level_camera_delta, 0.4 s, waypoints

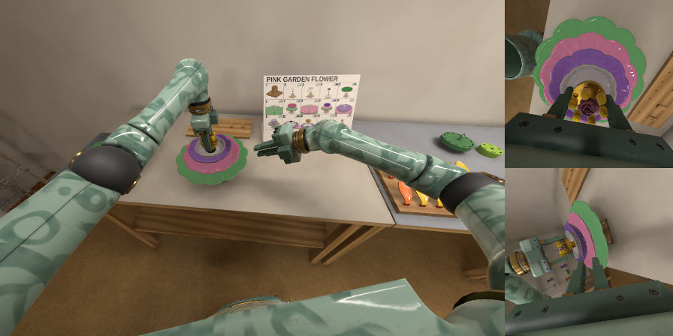R 23 373 398, -83 49 27, 47 87 -15, 14. L -151 383 455, 1 100 0, -7 0 100, 57. Base. Camera 550, 0 76 65, 100 0 0

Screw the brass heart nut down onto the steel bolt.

R500500500 L499501500500578500491 B500500500
